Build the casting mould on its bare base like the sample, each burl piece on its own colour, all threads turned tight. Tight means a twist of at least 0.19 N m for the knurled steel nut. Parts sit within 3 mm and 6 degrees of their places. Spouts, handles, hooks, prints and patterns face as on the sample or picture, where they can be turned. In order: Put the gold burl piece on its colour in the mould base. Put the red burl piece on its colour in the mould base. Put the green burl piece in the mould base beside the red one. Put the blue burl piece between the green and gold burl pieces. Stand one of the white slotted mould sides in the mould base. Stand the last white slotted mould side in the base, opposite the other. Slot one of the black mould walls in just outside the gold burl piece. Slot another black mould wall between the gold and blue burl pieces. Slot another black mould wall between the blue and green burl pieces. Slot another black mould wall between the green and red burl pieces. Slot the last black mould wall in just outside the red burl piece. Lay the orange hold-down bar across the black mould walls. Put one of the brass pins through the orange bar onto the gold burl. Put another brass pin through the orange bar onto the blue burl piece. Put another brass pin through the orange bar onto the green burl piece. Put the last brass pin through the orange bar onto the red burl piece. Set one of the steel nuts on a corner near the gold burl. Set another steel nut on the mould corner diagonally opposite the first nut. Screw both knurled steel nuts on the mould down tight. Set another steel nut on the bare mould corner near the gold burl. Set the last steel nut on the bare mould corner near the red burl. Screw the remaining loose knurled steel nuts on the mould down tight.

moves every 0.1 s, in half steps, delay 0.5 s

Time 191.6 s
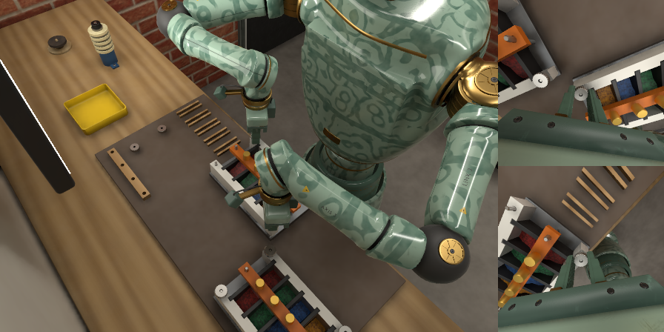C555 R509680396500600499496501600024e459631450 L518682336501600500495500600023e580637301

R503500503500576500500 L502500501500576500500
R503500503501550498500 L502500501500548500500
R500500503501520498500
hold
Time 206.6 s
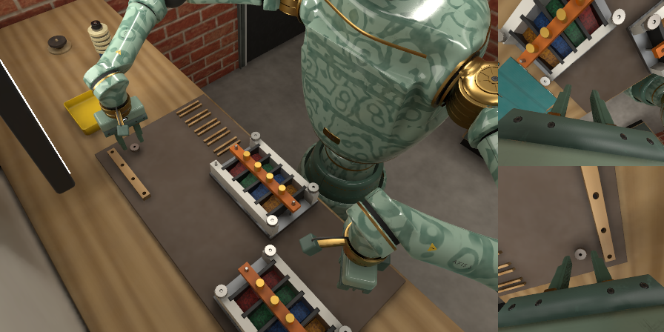C555 R427689397500600499418499443036e457616461 L549664301500600500521500598036e618627292

R502498501500500500482 L500500506500490500500
L499500510500478500500
R502490501 L499500517500462500500
R507480498500494500500 L498502527500444500500
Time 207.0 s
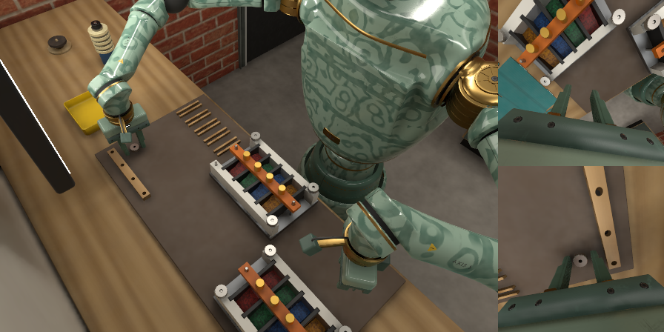C555 R427694396500600499418499443036e457619461 L549664301500600500521500598036e618627292

R523468491500476500494 L497504534500424500500
R543462484500456500500 L497504537500412500500
R563466478500436500500 L498504540500408500500
R577470474500420500500 L498504543500406500500
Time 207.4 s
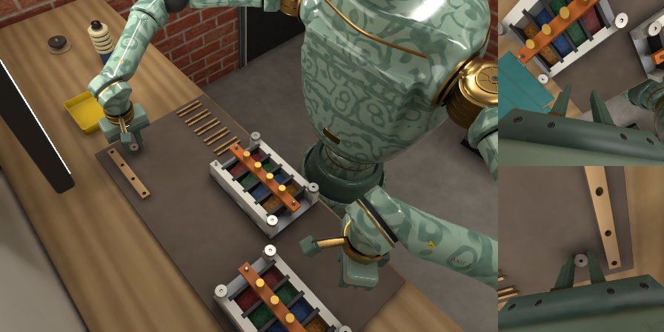C555 R427694397500600499418499443024e457619461 L549664302500600500510500599036e618626292

R586472470501414498500 L496504541500404500500
R587472469501412498500 L498504540502406501500
R587472469501412498500 L498506540503406500500
R587472469498412499500 L496506541501406498500
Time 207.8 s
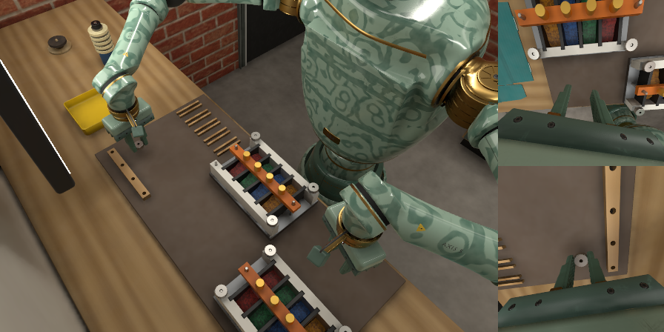C555 R433687394499600499433499426024e457615462 L548666309500600500455501589036e616623291

R587472469498412499500 L496504541500406500500
R584472469501412498500 L496504541500406500500
R584472469501412498500 L498504540500406500500
R581474469500416500500 L498504540500406500500
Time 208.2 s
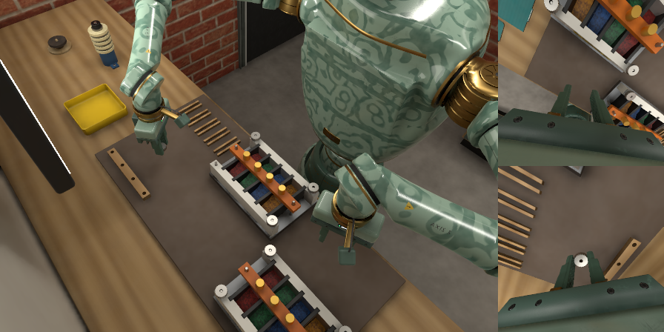C555 R451682388499600499491499400024e457610460 L547667318500600500408500539036e614618291

R569480475500428500500 L496504541500406500500
R555488481500442500500 L496504541500406500500
R539498488498460499500 L496506541502404501500
R525506492498476499500 L496506541503404500500e472484505
